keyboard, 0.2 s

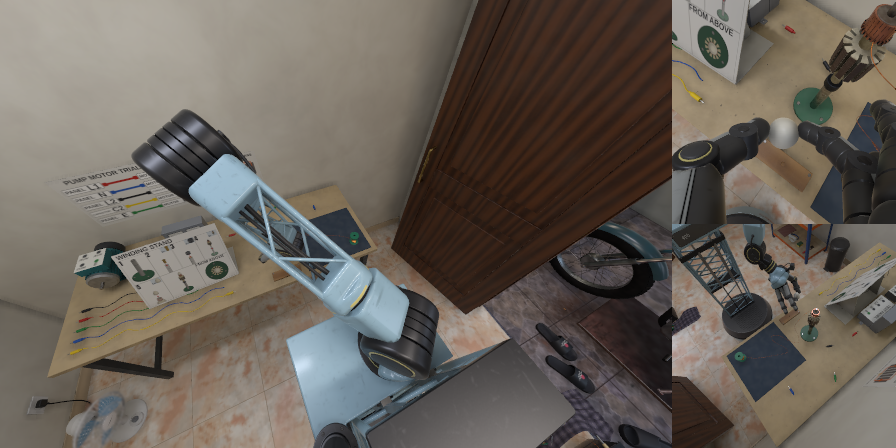R -301 864 546, -53 74 40, 54 -7 84, 29, tips 0 -27 176, 30 98 175, 0 25 178, -30 109 169. Base. Camera 1092, 0 78 62, 100 0 0

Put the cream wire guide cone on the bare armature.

> a2 r39 w18 x15 thumb 0 -1 0 middle 0 3 1 ring 0 -2 1
